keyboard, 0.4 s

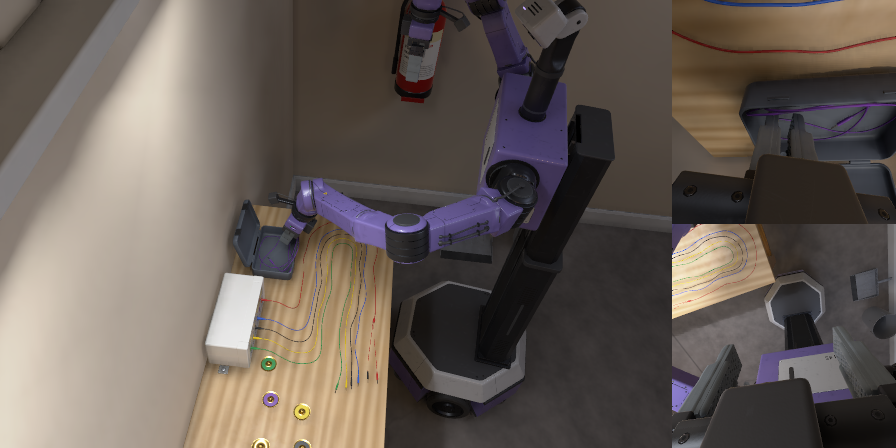R 234 810 1213, 0 100 0, 24 0 97, 94. L -70 1295 1065, -35 93 8, -36 -5 -93, 12. Base. Camera 1333, 4 76 65, 100 -5 0

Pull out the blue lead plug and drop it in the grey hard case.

L> r38 s37 i10 q31 l2
